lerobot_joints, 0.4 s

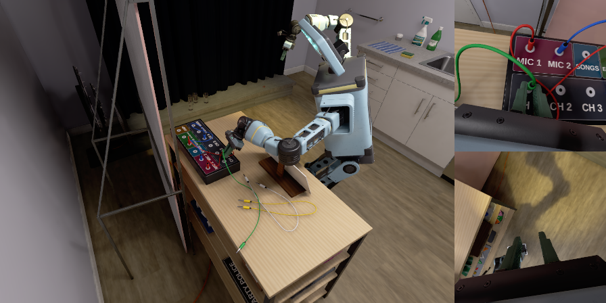R joints 15 131 20 111 -57 71 -150, 443 -371 360, 25 0 -97, 1 -100 1, 33. L joints 96 68 -82 108 47 -83 88, 536 464 117, 40 41 -82, 71 -71 -1, 13. Torso joints 442. Base. Camera 126 1455 1086, 28 -70 -66, -93 -37 0
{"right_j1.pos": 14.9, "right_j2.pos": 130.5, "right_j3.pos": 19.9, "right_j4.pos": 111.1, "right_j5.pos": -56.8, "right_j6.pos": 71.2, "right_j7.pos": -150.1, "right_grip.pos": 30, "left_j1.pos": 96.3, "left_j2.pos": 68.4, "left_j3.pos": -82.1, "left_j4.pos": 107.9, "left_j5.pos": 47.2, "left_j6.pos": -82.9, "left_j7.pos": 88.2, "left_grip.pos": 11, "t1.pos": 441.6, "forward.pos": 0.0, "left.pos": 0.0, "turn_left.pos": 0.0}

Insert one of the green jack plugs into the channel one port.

{"right_j1.pos": 14.9, "right_j2.pos": 130.5, "right_j3.pos": 19.8, "right_j4.pos": 111.1, "right_j5.pos": -56.8, "right_j6.pos": 71.2, "right_j7.pos": -150.1, "right_grip.pos": 30, "left_j1.pos": 95.6, "left_j2.pos": 68.2, "left_j3.pos": -82.3, "left_j4.pos": 107.7, "left_j5.pos": 46.6, "left_j6.pos": -82.4, "left_j7.pos": 88.6, "left_grip.pos": 0, "t1.pos": 441.6, "forward.pos": 0.0, "left.pos": 0.1, "turn_left.pos": 0.0}
